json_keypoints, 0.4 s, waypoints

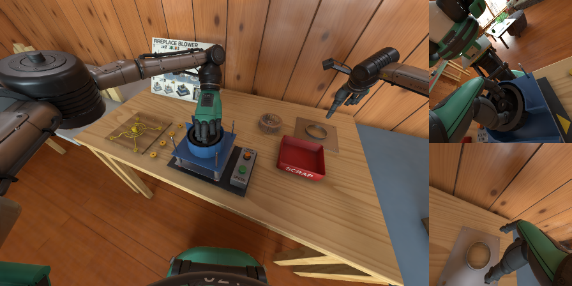R 650 -430 137, -1 -1 -100, 77 -63 0, 96, tips 15 -12 123, 23 102 125, 6 107 125, -10 40 66, -21 39 60. L 479 64 140, 1 -1 -100, 100 -5 1, 33, tips 15 -23 124, 24 -70 125, 7 -71 125, -10 -40 66, -21 -39 60. Base. Head 4 41. Camera 143 6 481, 65 5 -75, 7 -100 -1
{"right": {"points": [650.6, -429.3, 257.1, 605.0, -393.4, 137.1, 694.6, -467.0, 137.1], "thumb": [15.3, -12.1, 123.1], "index": [23.1, 102.3, 125.4], "middle": [6.1, 106.5, 125.5], "ring": [-9.9, 40.1, 66.2], "little": [-21.1, 38.9, 59.7]}, "left": {"points": [478.5, 65.9, 260.4, 505.5, 63.0, 140.6, 452.9, 65.9, 140.2], "thumb": [14.7, -23.1, 124.3], "index": [24.1, -70.5, 125.0], "middle": [6.6, -71.1, 124.7], "ring": [-9.7, -40.2, 65.7], "little": [-21.4, -39.2, 59.5]}, "base": [0.0, 0.0, 0.000], "head": [0.070, 0.717]}

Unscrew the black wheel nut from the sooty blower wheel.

{"right": {"points": [650.6, -429.2, 257.4, 604.7, -393.6, 137.5, 694.4, -466.4, 137.3], "index": [24.3, 105.3, 124.3], "middle": [6.0, 106.5, 125.5], "ring": [-10.0, 40.7, 65.5], "little": [-21.7, 39.7, 59.2]}, "left": {"points": [478.5, 65.8, 259.7, 501.8, 63.9, 139.9, 457.6, 66.3, 139.5], "thumb": [14.7, -28.1, 124.3], "index": [24.1, -66.5, 125.0], "middle": [6.6, -67.1, 124.7], "ring": [-9.7, -40.2, 65.8], "little": [-21.0, -39.0, 59.5]}, "base": [0.5, 0.1, 0.000]}
